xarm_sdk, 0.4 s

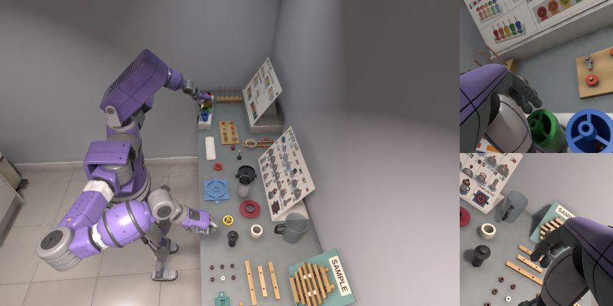R 292 -391 1192, 0 1 -100, 100 0 0, 56, tips 15 11 124, 24 82 125, 6 82 126, -10 40 66. L 348 621 962, 2 2 -100, -90 -44 -3, 59, tips 15 -9 125, 24 -83 126, 6 -84 125, -10 -40 65. Base. Camera 314 -863 2070, 10 69 -72, 99 -10 4
right.set_servo_cartesian([291.7, -390.5, 1192.4, 179.9, -0.3, 89.9])
right.set_gripper_position(494)
right.move_thumb(14.9, 11.0, 124.4)
right.move_index(24.1, 81.5, 125.4)
right.move_middle(5.9, 82.0, 125.8)
right.move_ring(-10.1, 40.1, 65.8)
left.set_servo_cartesian([348.3, 620.7, 961.8, -178.3, 0.5, -63.6])
left.set_gripper_position(522)
left.move_thumb(15.0, -9.5, 124.6)
left.move_index(23.8, -83.3, 125.5)
left.move_middle(6.0, -83.5, 125.4)
left.move_ring(-10.3, -40.1, 65.2)
base.move(0.0, 0.0, 0.0)

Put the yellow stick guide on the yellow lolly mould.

right.set_gripper_position(495)
right.move_thumb(14.9, 10.6, 124.4)
right.move_index(24.1, 81.7, 125.4)
right.move_middle(5.9, 82.2, 125.9)
right.move_ring(-10.1, 40.4, 65.4)
left.set_servo_cartesian([350.4, 597.7, 996.8, -178.3, 0.6, -64.5])
left.move_thumb(15.1, -9.6, 124.6)
left.move_index(23.8, -82.8, 125.5)
left.move_middle(5.9, -82.9, 125.4)
left.move_ring(-10.3, -40.2, 65.4)
